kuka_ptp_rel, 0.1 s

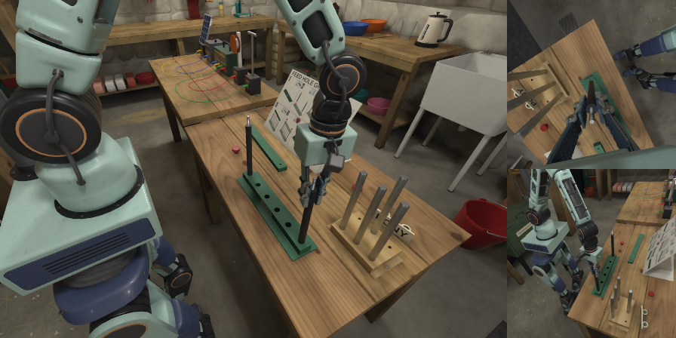R joints 4 28 -21 118 17 37 -110, 420 -161 219, -1 0 -100, -96 29 1, 19. Torso joints 444. Base. Camera 124 -415 621, 37 66 -65, 86 -50 -1

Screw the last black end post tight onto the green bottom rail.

PTP_REL {A1 -3.03, A2 0.66, A3 -3.96, A4 0.22, A5 3.90, A6 0.56, A7 7.87}
GRIP(0.2)
SET_torso({t1 0.9})
